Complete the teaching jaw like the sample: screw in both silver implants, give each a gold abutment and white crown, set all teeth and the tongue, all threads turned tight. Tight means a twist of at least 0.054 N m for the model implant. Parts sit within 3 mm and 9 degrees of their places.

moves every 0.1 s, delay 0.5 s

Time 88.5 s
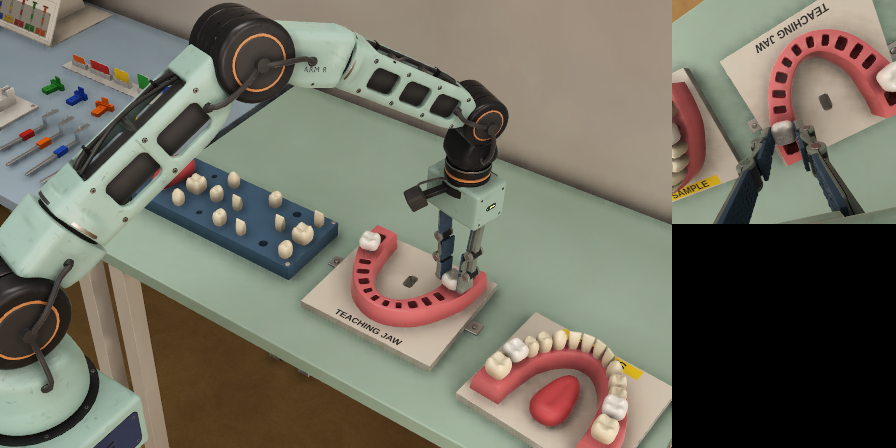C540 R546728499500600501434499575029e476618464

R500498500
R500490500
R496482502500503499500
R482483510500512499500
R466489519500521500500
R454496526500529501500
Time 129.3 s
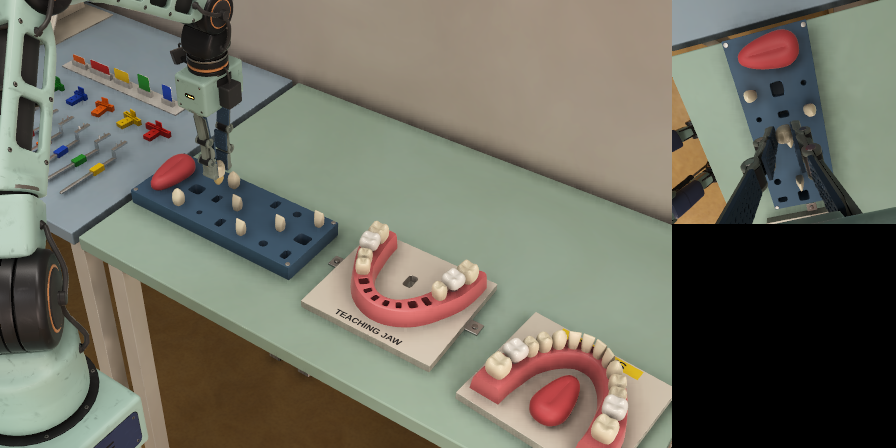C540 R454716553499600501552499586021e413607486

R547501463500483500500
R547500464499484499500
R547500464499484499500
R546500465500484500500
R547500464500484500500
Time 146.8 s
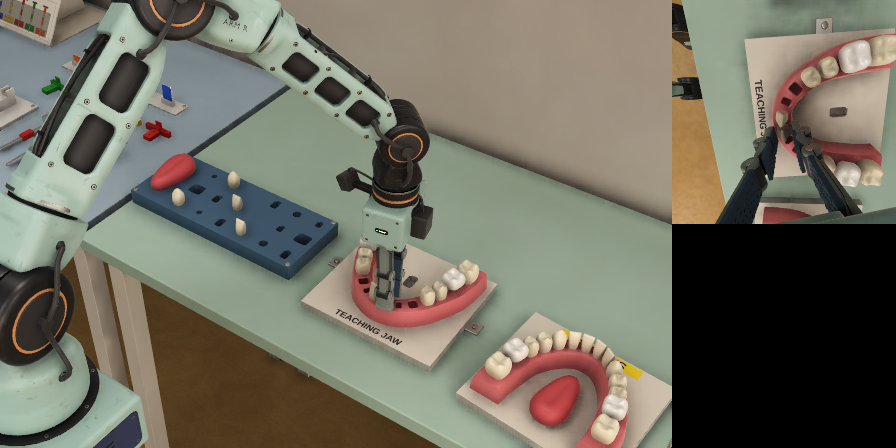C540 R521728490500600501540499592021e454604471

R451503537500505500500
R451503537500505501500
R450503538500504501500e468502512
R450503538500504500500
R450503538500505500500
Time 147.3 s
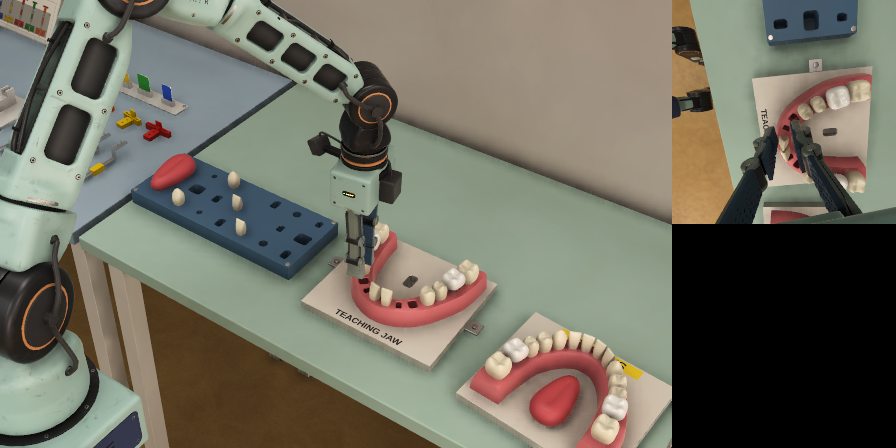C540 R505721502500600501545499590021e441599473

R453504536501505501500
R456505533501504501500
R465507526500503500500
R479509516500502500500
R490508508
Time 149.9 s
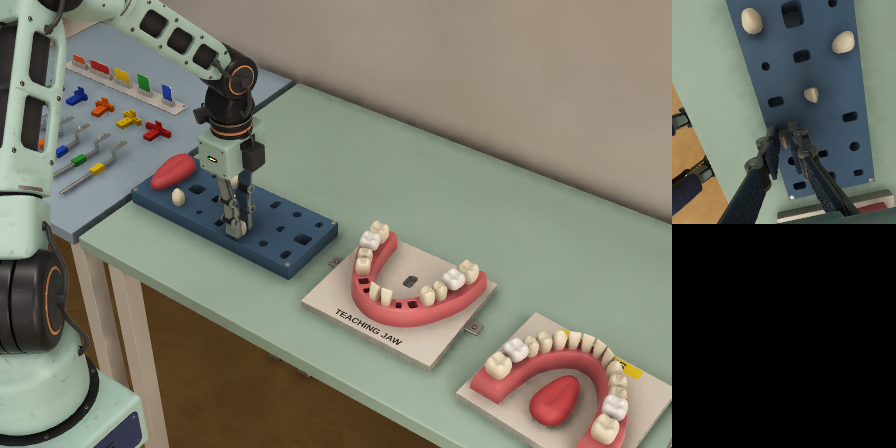C540 R462735535499600500557500582014e417607486

R536476474500511500500
R547490467499514500500
R551497464499516500500e521501499
R552499463499516500500e522503501
R552500463500516500500e525504500
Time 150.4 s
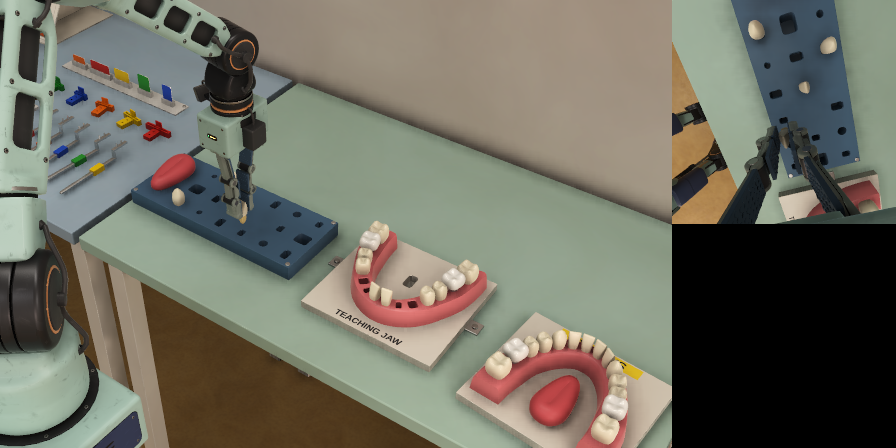C540 R464719533500600501559499580014e417598478

R551501464500515499500
R549502465500515499500
R542506470499513499500
R529513479500509499500
R517519488500505499500
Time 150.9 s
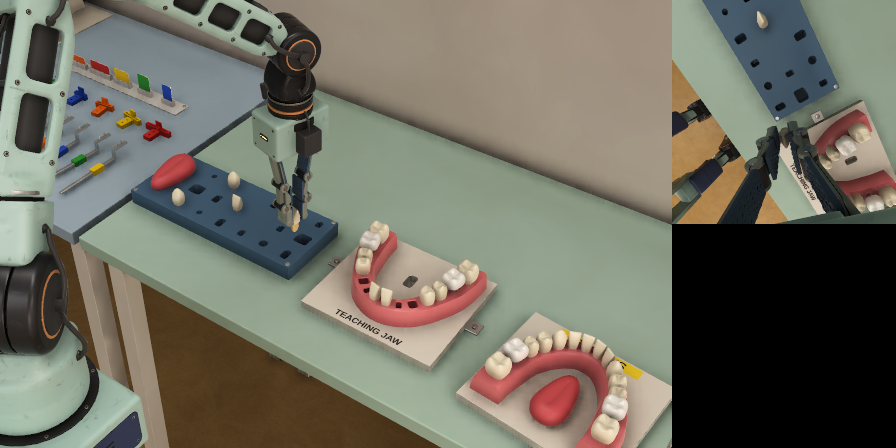C540 R491714514499600500579501561014e429598476

R506521495
R500516499
hold
R500501500
hold
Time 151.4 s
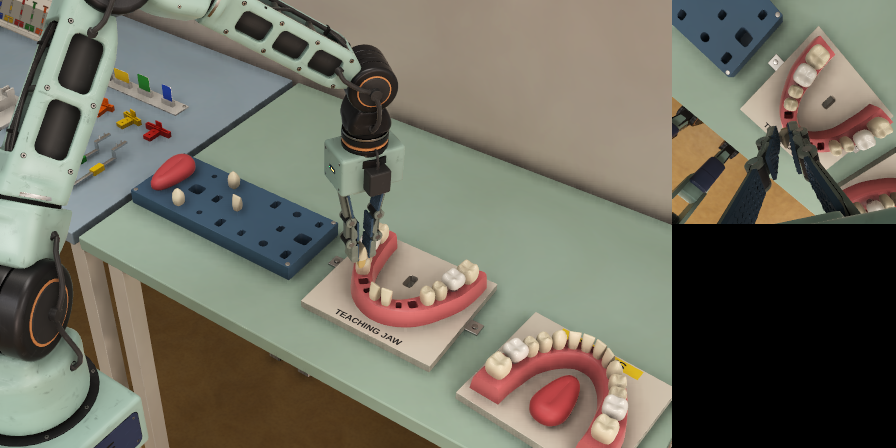C540 R513719499500600501591500541014e442603477

hold
R500501501
R501503501
R501504501500500501500
R500503500
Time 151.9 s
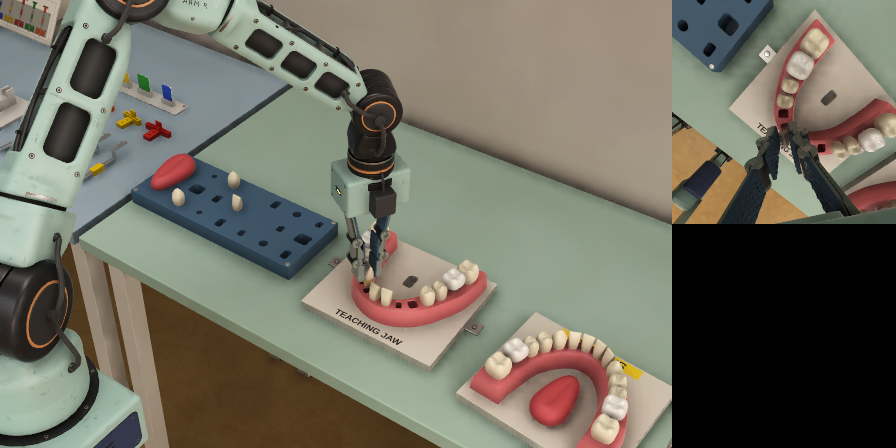C540 R513724498500600501591500541014e443605478

R500505500500500500500
R500507500
R500509500
R500509500
R500509500
R501508500
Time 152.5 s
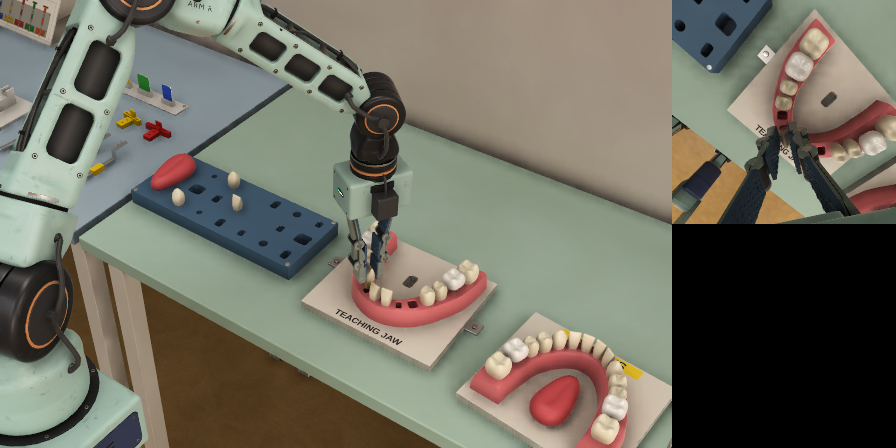C540 R514726498499600501591501541014e444606479

hold
R500501500
hold
hold
R500501500500500500510
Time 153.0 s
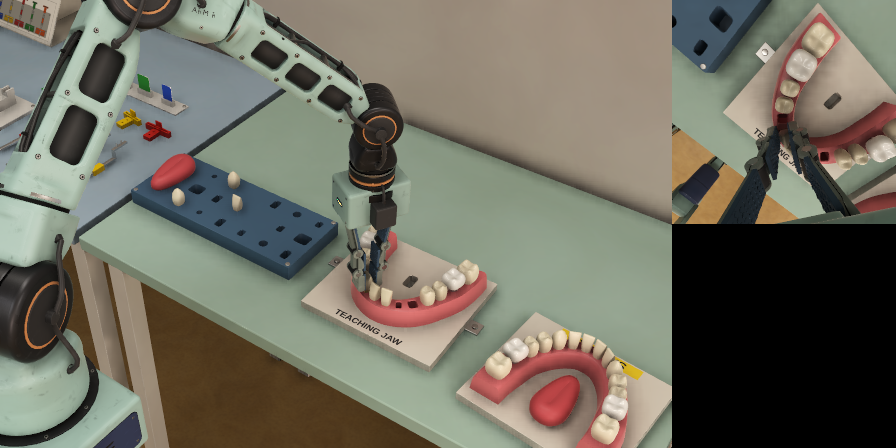C540 R513730498499600500591501541014e446608480

R500501500500500500507
hold
hold
R500494500
R500483501
R496476504500499500500
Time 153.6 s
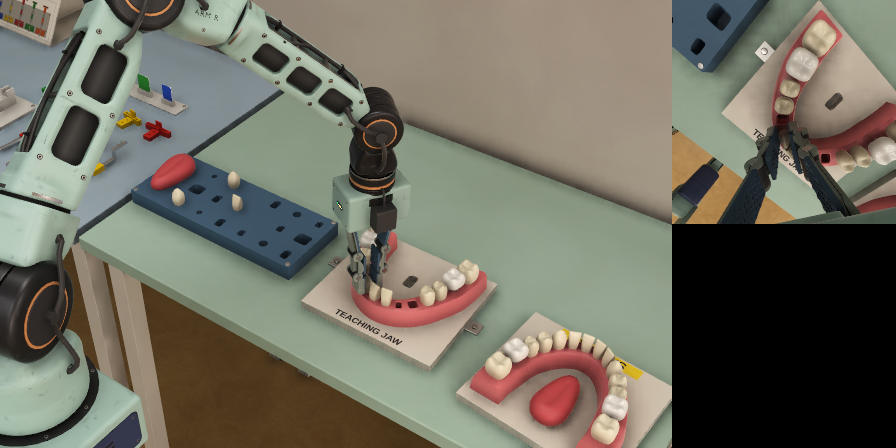C540 R514731498499600500591501540021e446608480

R490478510500497500500
R479486521500494500500
R466495532500490500500
R458500540500488500500e472500509
R456502543500487500500
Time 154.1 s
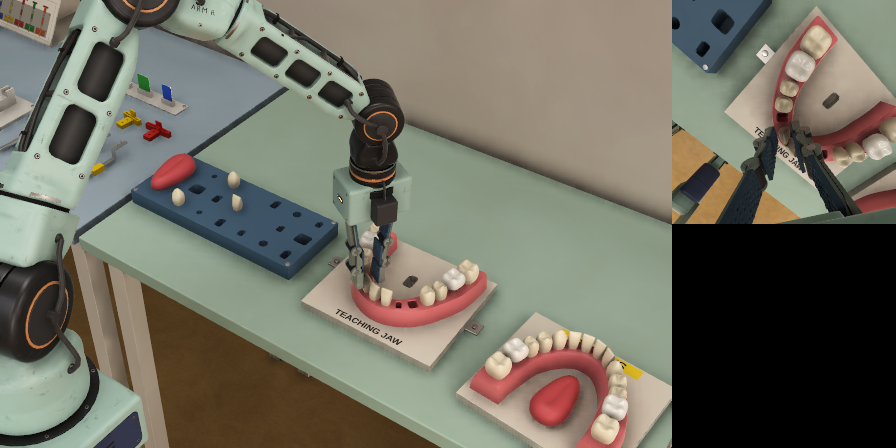C540 R513725499499600501591500541021e444605479

R456503544500487500500
R456504543500487500500
R455503543500487500500
R455503544500487501500
R457504542500487501500
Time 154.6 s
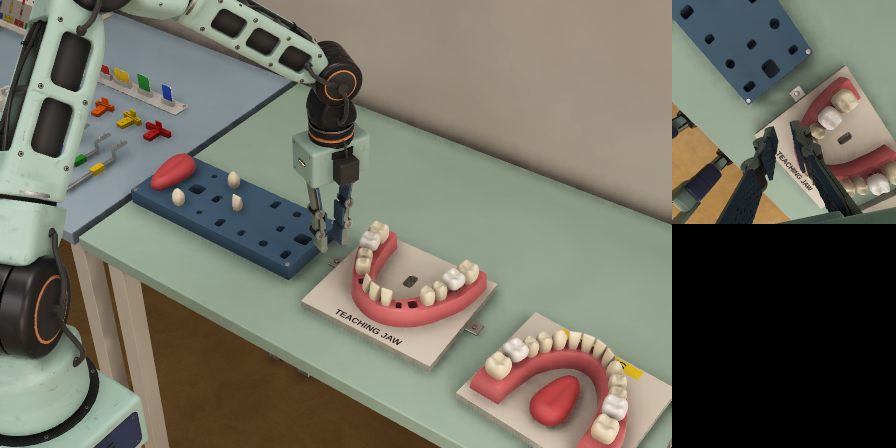C540 R495721517500600501582500557021e431603481

R462505538501488500500
R469506530501491500500
R481509519501494500500
R491509509
hold
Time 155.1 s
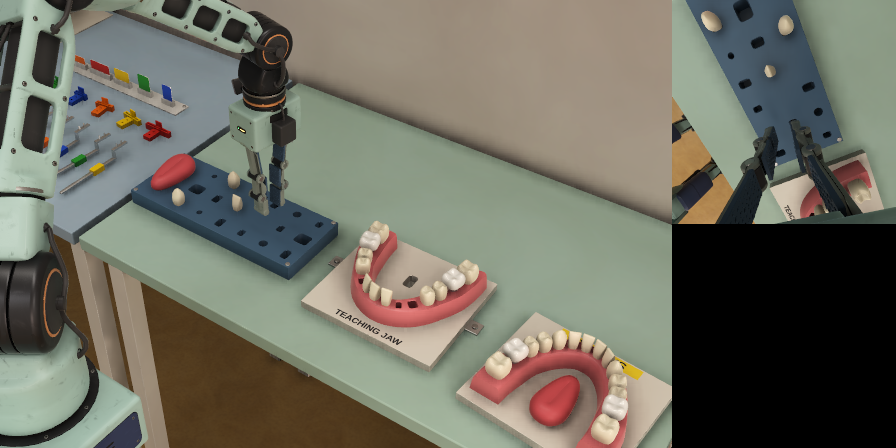C540 R470723540499600500565501576021e419607486

hold
hold
hold
R500504501
R500509501
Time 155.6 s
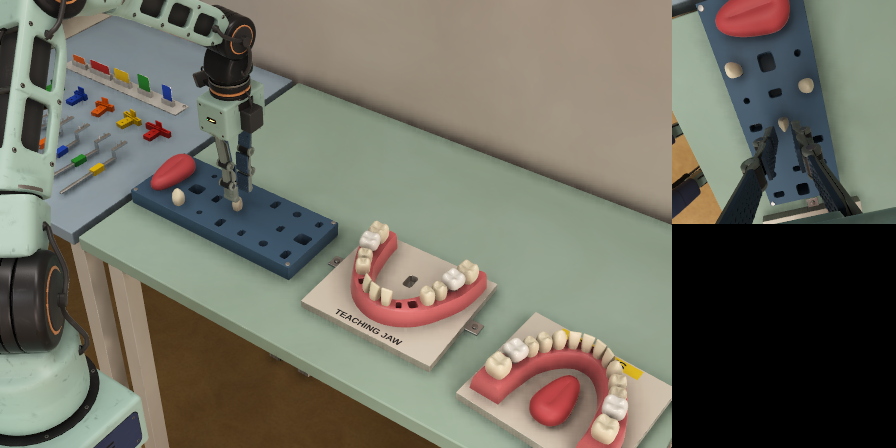C540 R460727550500600500557500582021e415611490

R501513500
R501515500
R500513500
R500509500500499500478
hold
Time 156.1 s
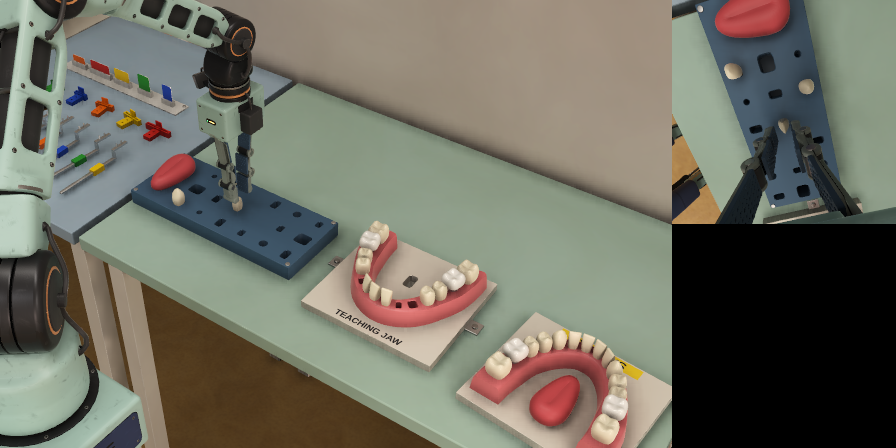C540 R460729550499600501557500582021e416612490

hold
hold
hold
hold
R500498500
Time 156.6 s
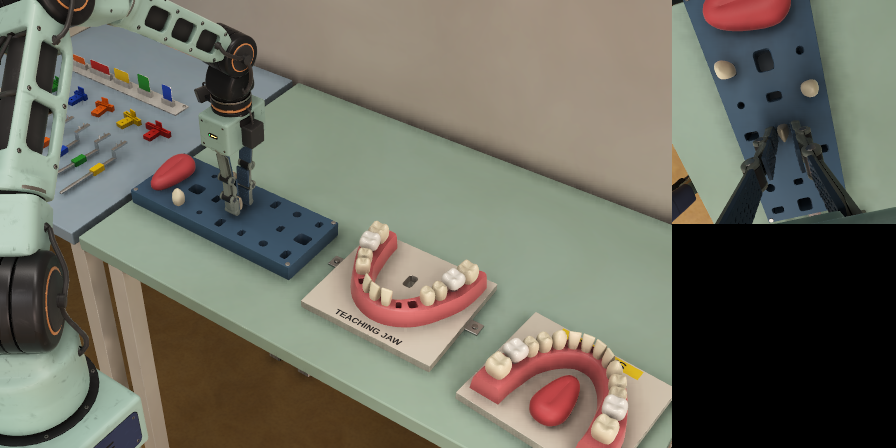C540 R460735550499600501557500582015e417615492

R500488500
R500475499
R504462495500499500500
R511457489500498501500e500479484
R525467477499494501500e508481484
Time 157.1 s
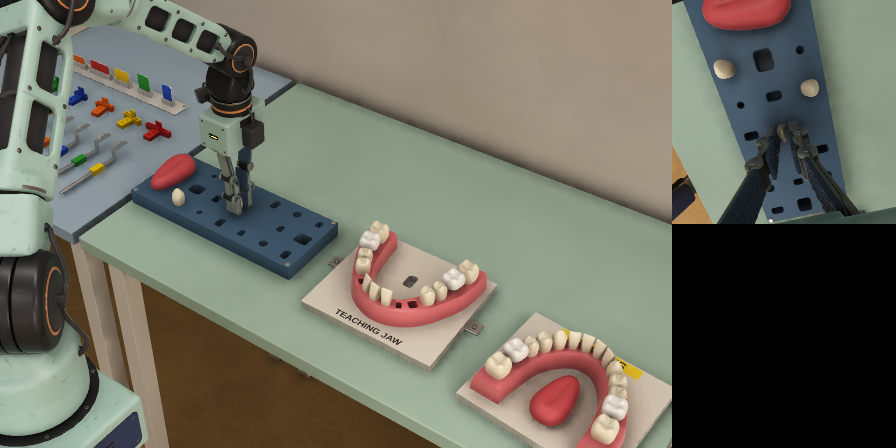C540 R460734550499600501557500582014e417615492

R537482466499491500500
R544493460499490500500
R545498458500490500500
R545501458500489500500
R546501458499489500500
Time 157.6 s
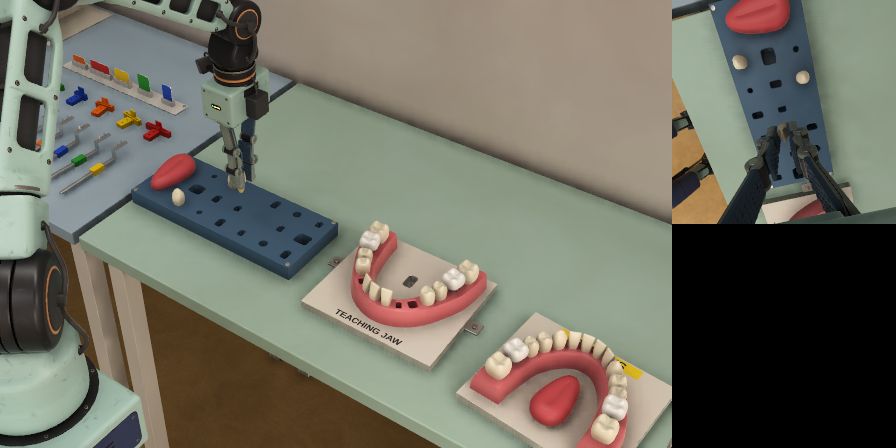C540 R466716545499600501553500585014e417605484

R546500458499489500500
R546500457500489499500
R546500457500489499500
R545500458500489499500
R545501459499489500500
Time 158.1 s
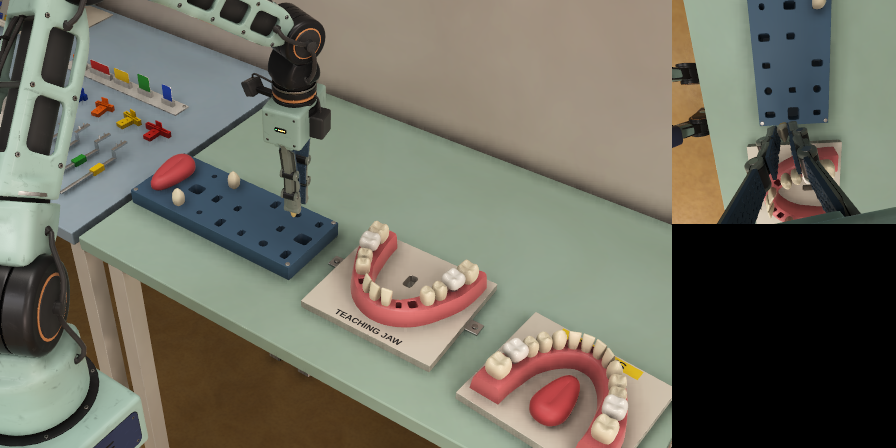C540 R491714522499600501535500594014e432599476

R541503462499490500500
R531510471500493499500e522509496
R520517482500495499500
R509520492
R502518498
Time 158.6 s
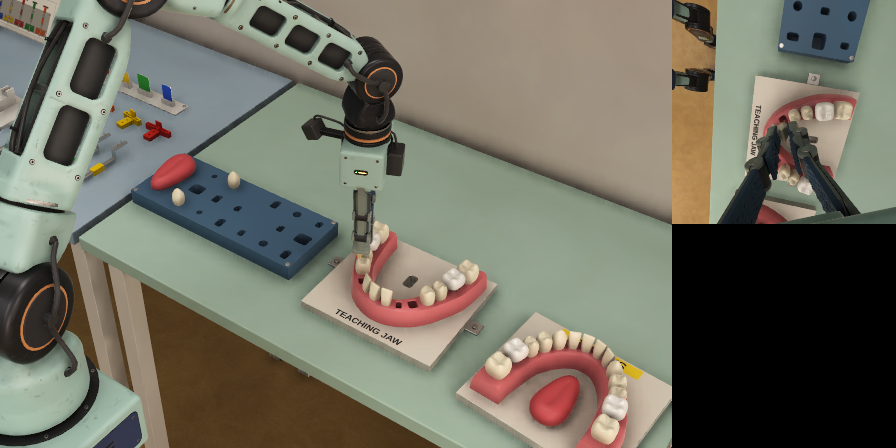C540 R516715499499600501514499599014e448599468

R500511500
hold
hold
hold
R499502500
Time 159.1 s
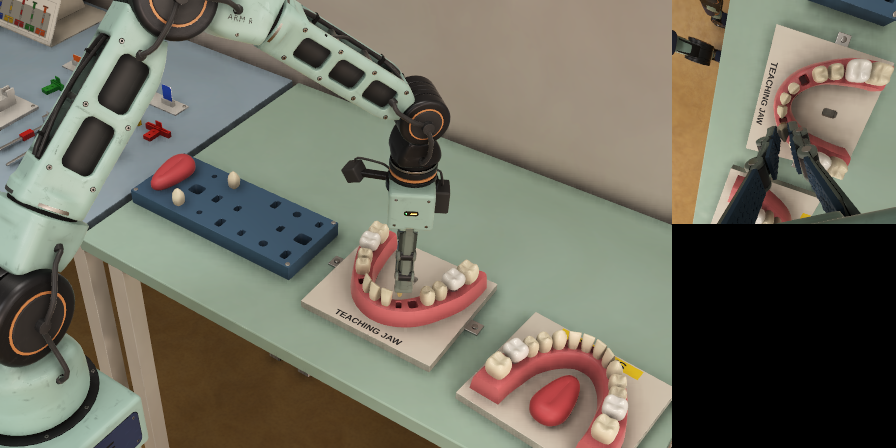C540 R526723489499600500506500600014e457603468

R500505500
R500507500
R500508500
R500509500
R500509501
R500508500
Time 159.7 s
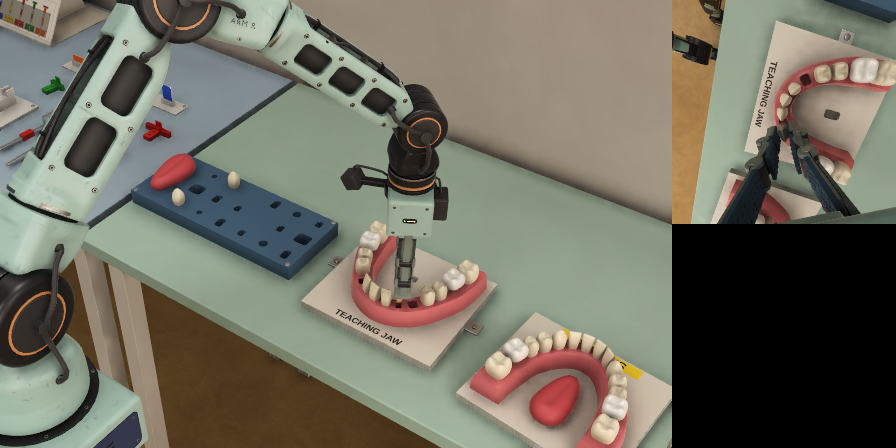C540 R526725489499600500506500600014e458604469

R500508500
R500505500
hold
hold
R500501500500500500510
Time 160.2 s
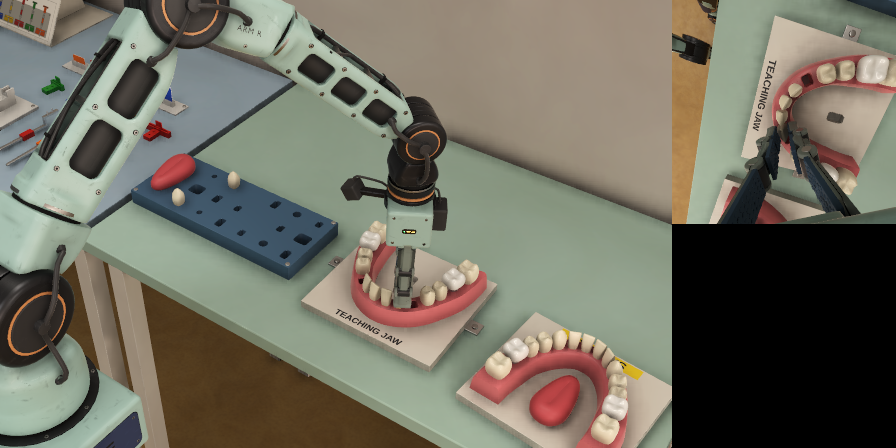C540 R526730490499600500506500600014e459606470

R500501500500500500507
hold
hold
R500493500
R500482500
R496477504500501500500
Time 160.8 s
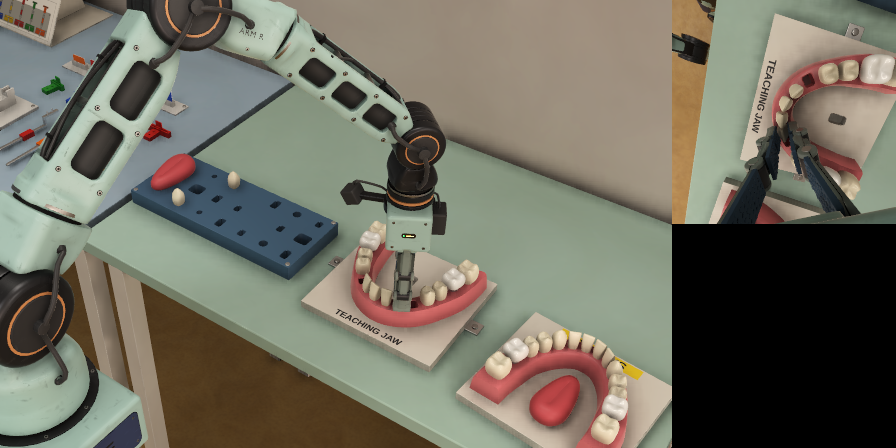C540 R526731490499600500506500600017e460607470

R489479512500502500500
R479486524500505500507
R468495536500507500500
R461500544500509500500
R458502547500510500500
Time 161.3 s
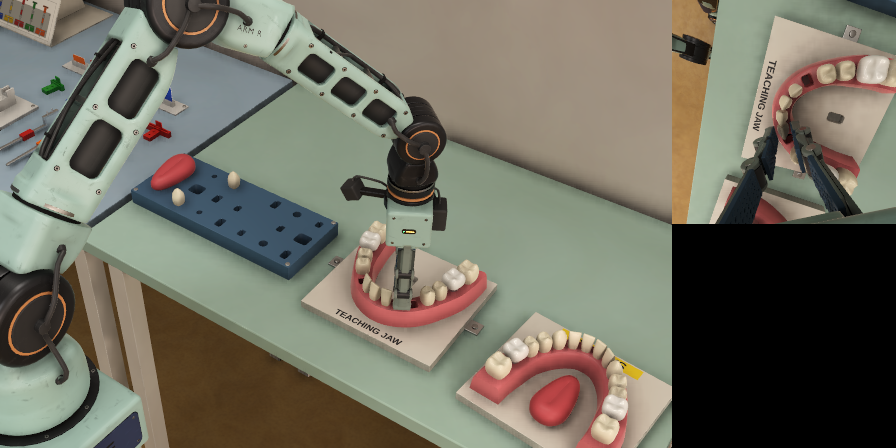C540 R526726490500600501506500600021e457604469

R458502547500510500500
R458502547500509501500e472507519
R458502547500509501500
R459503546500509500500
R458503547501510500500
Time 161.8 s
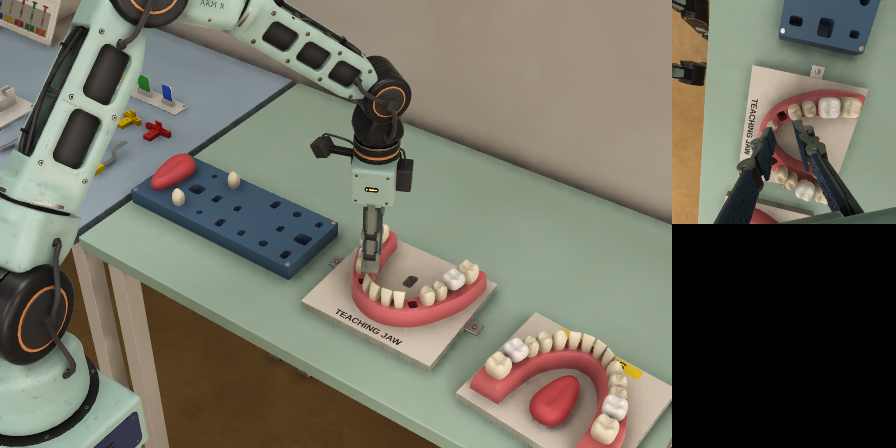C540 R510721507500600501519499598028e444602475

R458502547501510500500
R458502547500509500500
R458502546500509501500
R460503545501509501500
R464504541501509500500
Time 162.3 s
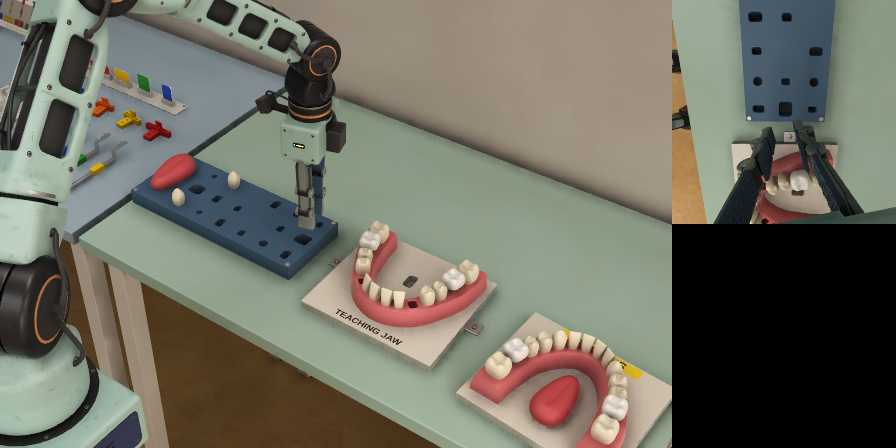C540 R487722533500600500536500593028e429607485

R471506532501507500500
R482509520501504500500
R492508510
R497504504
hold
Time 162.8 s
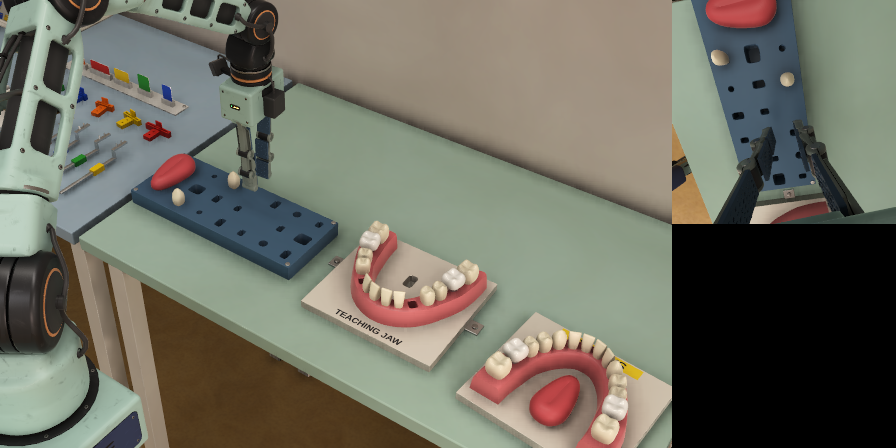C540 R464724558499600500552501585028e418618494

hold
hold
R501504500500501500500
R501509499
R501513499
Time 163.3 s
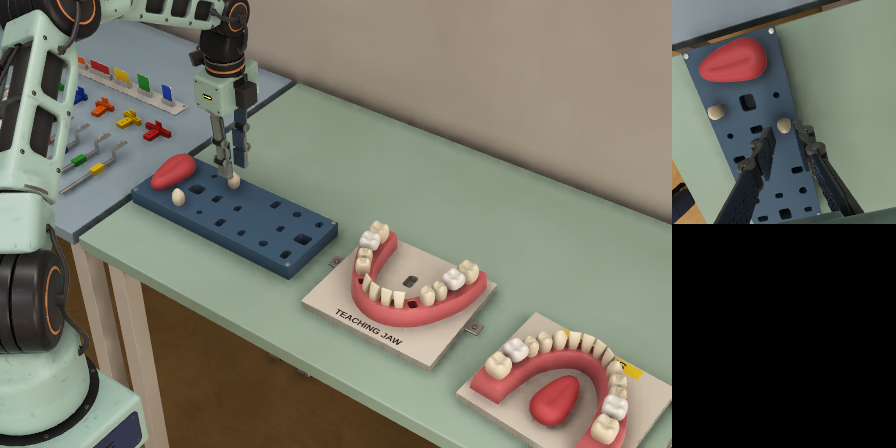C540 R457727566499600500557500582028e416622496

R500514500
R500513501
R500509500500499500472e498507504
R500504500
hold
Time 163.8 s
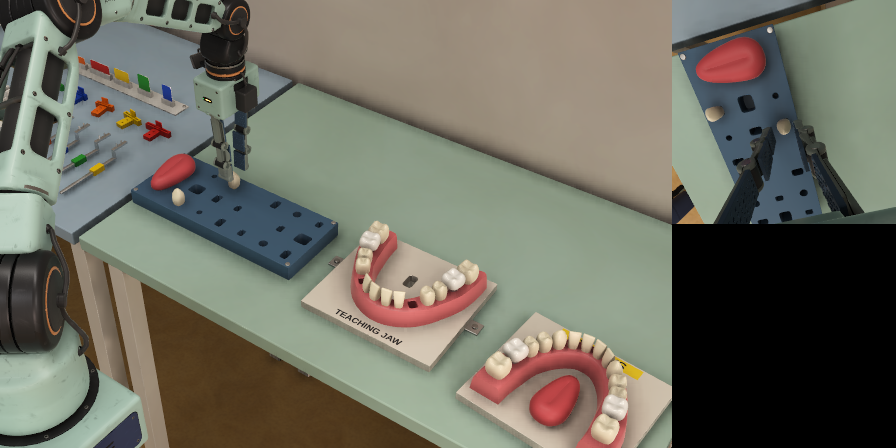C540 R457730566499600500557500582028e417623497

hold
hold
hold
R500498499
R500488499
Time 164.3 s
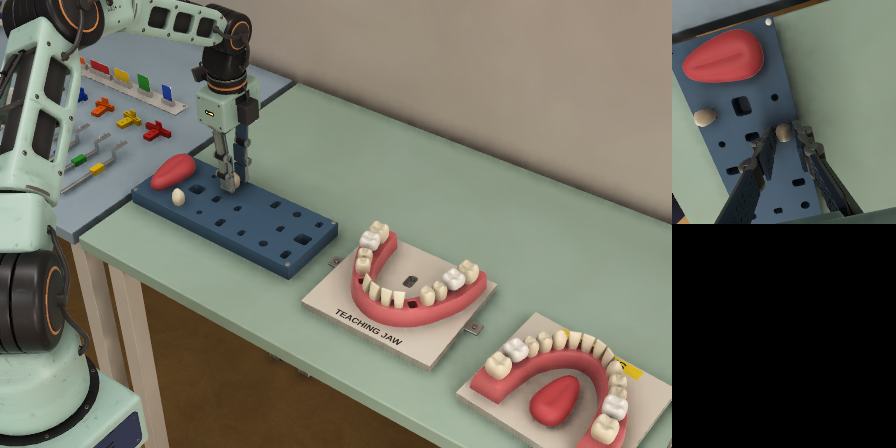C540 R457734566499600500557500582020e416626498

R501476500500501500500
R503462497500502500500
R507455491500503500500
R518463478500508500500
R529479465499513500500
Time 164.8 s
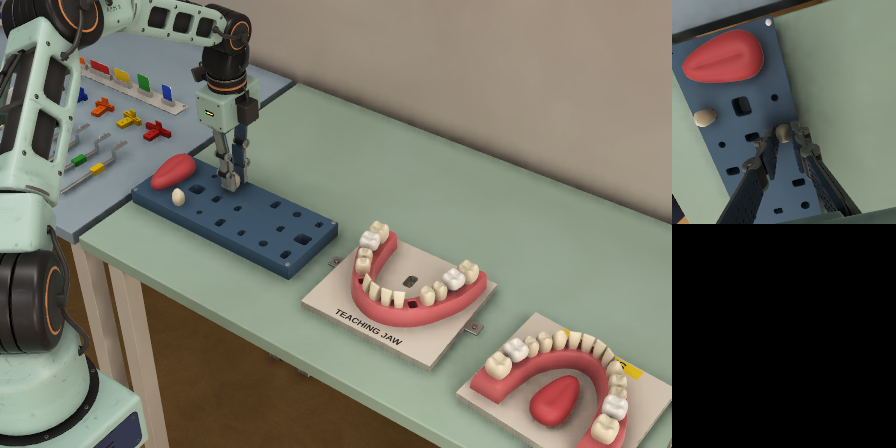C540 R457734566499600501557500582019e416625498

R536492458499515501500
R540497455499516500500
R540500454499517500500
R540500454499517500500e512490491
R540500453500517500500e513492492
